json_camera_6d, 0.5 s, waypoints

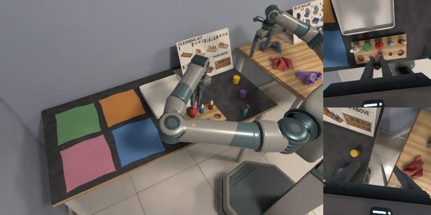R 647 -374 1389, 4 67 75, 83 -44 35, 128. L 181 -25 1122, 4 66 75, 90 -34 26, 22. Base. Camera 1810, -4 -66 -75
{"right": {"position": [0.647, -0.374, 1.389], "rotation": [-0.562, -0.603, 0.566, 0.826, -0.439, 0.353], "gripper": 0.128}, "left": {"position": [0.181, -0.025, 1.122], "rotation": [-0.427, -0.666, 0.611, 0.903, -0.343, 0.258], "gripper": 0.022}, "base": [0.000, 0.000, 0.000]}

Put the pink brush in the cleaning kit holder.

{"right": {"position": [0.647, -0.374, 1.389], "rotation": [-0.562, -0.604, 0.565, 0.826, -0.439, 0.352], "gripper": 0.128}, "left": {"position": [0.152, 0.020, 1.092], "rotation": [-0.428, -0.662, 0.615, 0.903, -0.341, 0.261], "gripper": 0.018}, "base": [0.000, 0.000, 0.000]}
